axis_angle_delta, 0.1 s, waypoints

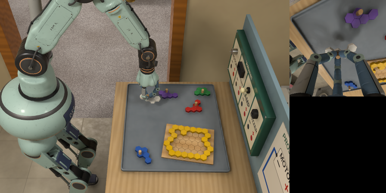R 413 55 894, 1 1 -100, 68 -73 0, 6, tips 0 -11 146, 10 6 146, -10 5 146. Base. Camera 484 -912 1898, -6 69 -72, 100 8 -1

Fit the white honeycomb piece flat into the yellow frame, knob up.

position: 4.5 -6.6 0.6; rotation: -0.02 0.00 1.00 27.4; gripper: 0.0; thumb: 0.0 1.2 -0.6; index: -1.6 -0.9 -1.0; middle: 1.5 -0.8 -1.0
base: 0.0 -0.1 0.0
